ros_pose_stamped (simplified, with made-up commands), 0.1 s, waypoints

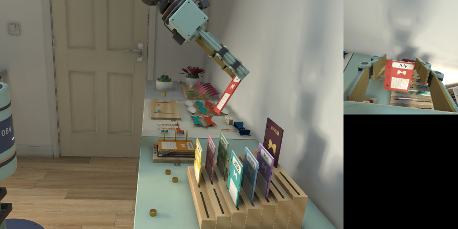R 930 -197 339, 76 -10 -64, -1 -99 14, 90. Base. Camera 701 -1068 466, 5 95 -30, 100 -3 6
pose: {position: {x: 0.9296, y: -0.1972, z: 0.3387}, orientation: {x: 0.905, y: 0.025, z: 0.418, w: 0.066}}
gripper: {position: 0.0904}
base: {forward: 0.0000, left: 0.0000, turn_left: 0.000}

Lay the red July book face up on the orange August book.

pose: {position: {x: 0.9010, y: -0.1561, z: 0.3187}, orientation: {x: 0.959, y: 0.022, z: 0.274, w: 0.066}}
gripper: {position: 0.0797}
base: {forward: 0.0001, left: 0.0001, turn_left: 0.000}
